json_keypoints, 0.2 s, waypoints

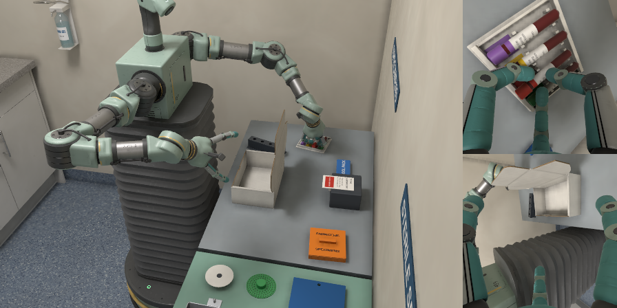R 338 -311 340, 35 74 -57, -54 -34 -77, 142, tips 0 -82 147, 71 41 147, -71 41 147. L 592 289 28, 9 42 -90, 18 88 43, 20, tips 0 17 145, 18 -6 141, -17 -6 141. Base. Camera 710 -1453 1191, -23 78 -58, 97 25 -4
{"right": {"points": [296.4, -399.7, 408.6, 381.8, -282.9, 402.1, 294.0, -338.3, 277.5], "thumb": [0.0, -81.9, 146.7], "index": [70.7, 40.8, 146.7], "middle": [-70.7, 40.8, 146.7]}, "left": {"points": [581.4, 238.4, 136.2, 595.8, 307.0, 36.8, 588.7, 271.5, 19.3], "thumb": [0.0, 17.5, 144.5], "index": [17.5, -6.2, 141.2], "middle": [-17.1, -6.2, 140.7]}, "base": [0.0, 0.0, 0.000]}

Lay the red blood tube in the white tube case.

{"right": {"points": [296.7, -399.3, 408.8, 382.0, -282.5, 402.2, 294.3, -337.9, 277.6], "thumb": [0.0, -81.8, 146.7], "index": [70.7, 40.8, 146.8]}, "left": {"points": [580.7, 239.4, 133.7, 595.7, 311.9, 36.2, 587.0, 268.8, 15.0], "thumb": [0.0, 20.9, 146.6], "index": [21.1, -11.3, 145.1], "middle": [-21.6, -11.7, 145.2]}, "base": [0.1, -0.2, 0.000]}
